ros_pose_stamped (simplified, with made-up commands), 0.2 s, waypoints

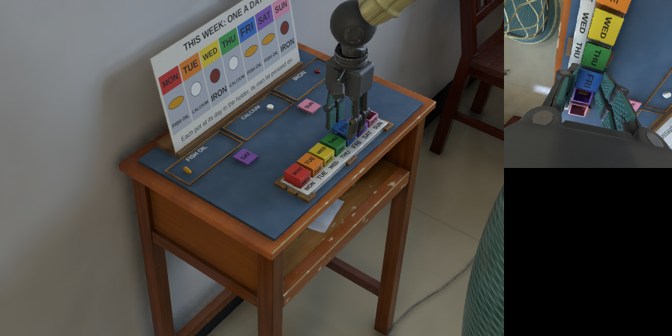R 599 -129 865, 0 0 -100, 100 5 0, 39. Camera -178 977 1929, 51 -55 -66, -74 -68 -1
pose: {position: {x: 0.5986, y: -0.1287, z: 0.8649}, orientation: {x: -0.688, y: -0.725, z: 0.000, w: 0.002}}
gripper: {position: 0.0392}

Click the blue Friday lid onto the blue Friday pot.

pose: {position: {x: 0.5987, y: -0.1305, z: 0.8582}, orientation: {x: -0.689, y: -0.725, z: 0.003, w: 0.000}}
gripper: {position: 0.0313}
